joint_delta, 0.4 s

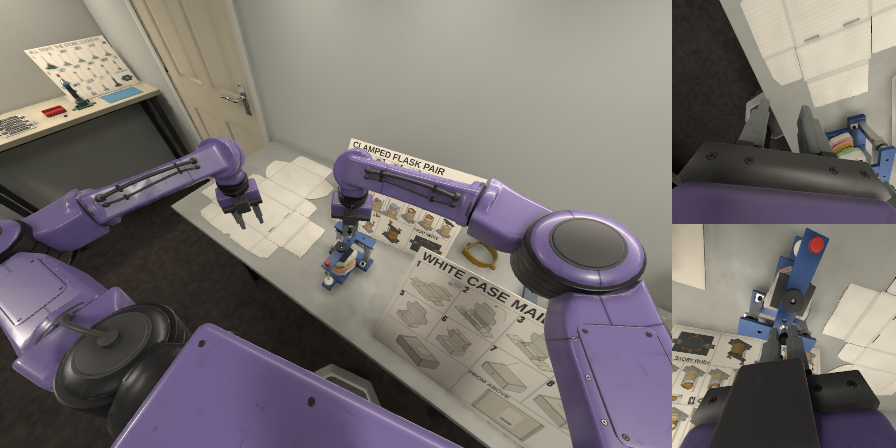R joints 104 -9 73 67 -41 -94 -95, 477 131 176, 1 0 -100, -26 96 0, 12. L joints 79 91 103 120 -52 -112 -68, 401 400 181, 0 0 -100, 72 -69 0, 39. Torso joints 813. Base. Head 22 52. Camera 120 28 672, 57 23 -79, 37 -93 0

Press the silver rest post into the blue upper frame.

R498501497509495508504488 L500501500500500500500500 B500500500 E499500
